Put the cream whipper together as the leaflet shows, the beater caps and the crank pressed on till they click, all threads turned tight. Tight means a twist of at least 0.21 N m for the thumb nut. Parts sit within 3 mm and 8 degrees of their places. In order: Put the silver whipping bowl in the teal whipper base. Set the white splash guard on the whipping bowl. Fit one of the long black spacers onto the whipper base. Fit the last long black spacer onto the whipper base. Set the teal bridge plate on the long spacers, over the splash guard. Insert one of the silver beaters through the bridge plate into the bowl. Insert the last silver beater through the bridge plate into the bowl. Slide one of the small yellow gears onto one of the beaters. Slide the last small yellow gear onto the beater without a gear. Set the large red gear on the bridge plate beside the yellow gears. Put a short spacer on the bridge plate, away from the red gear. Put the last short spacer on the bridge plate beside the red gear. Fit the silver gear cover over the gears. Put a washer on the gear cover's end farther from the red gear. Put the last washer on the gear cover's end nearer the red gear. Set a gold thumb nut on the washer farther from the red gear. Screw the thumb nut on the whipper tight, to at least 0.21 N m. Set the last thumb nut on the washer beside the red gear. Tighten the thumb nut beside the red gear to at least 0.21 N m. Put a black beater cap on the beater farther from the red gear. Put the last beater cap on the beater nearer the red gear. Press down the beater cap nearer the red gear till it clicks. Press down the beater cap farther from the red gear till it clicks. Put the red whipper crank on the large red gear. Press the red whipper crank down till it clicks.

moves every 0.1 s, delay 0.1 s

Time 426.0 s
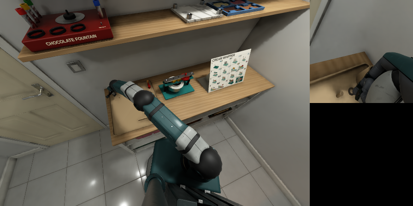C559 R405691384500600500429500570000t521544580i517547624m506542572e485602310 E510558

Rm500502502
R501516498497501498500
hold
Rm500502504
R501518497
R501519497m500502505
R501521497
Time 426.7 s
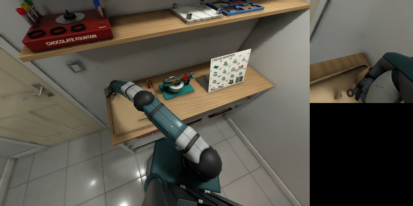C559 R405691385499600502429498570000t521544580i517547624m506542571e485603311 E510558

R501523497m500502506
R499503502499500500500
Rm500503506
Rm500503505
R499503496498500499500
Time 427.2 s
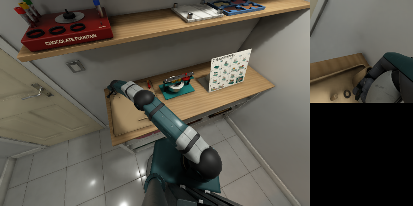C559 R406691385498600503429496570000t521544580i517547624m506544575e486601309 E510558

Rm500502503
R498504498
hold
R499505498
hold
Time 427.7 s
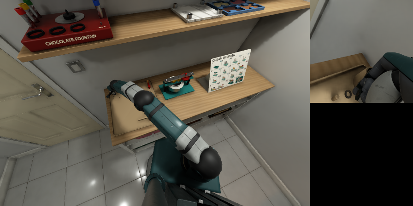C559 R405690385498600503429497570000t521544580i517547624m506545577e486602310 E510558

R500506498m500500501
hold
R502506497
R504506495m499499501
R504506493
R504506493498500499500m499498499
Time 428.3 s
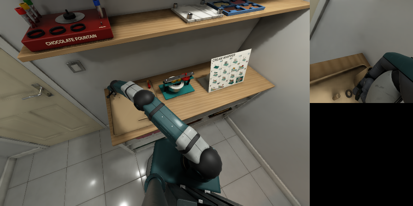C559 R406691385498600503429497570000t521544580i517547624m506546577e486601310 E510558

R504507494m500499499
R504507494m500498499
R505506493498500499500m500498499
R505506493
R504507493m501498498
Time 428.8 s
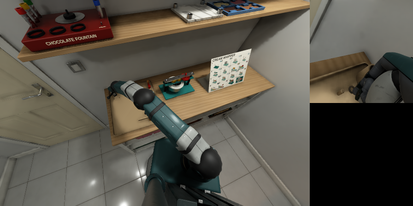C559 R407691383499600502429498570000t521544580i517547624m506544576e486598309 E510558

R504507493498500498500m501498497
R504506493
R503503495
R503500495m500501500
R503501495
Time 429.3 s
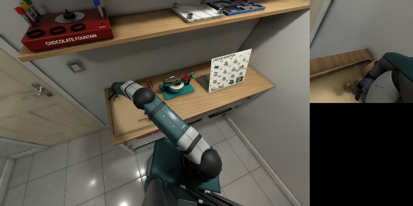C559 R410692379500600500429500570000t521544580i517547624m506542574e487595308 E510558

R503504496499500500500
R503506496
R503505496499500500500
R504506495499500499500
R504506494
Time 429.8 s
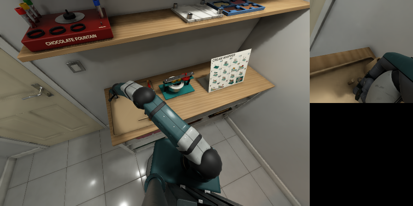C559 R410694378500600500429500570000t521544580i517549625m506543574e487594308 E510558

R504507494
hold
R503507496
Ri501496499
Ri501495498
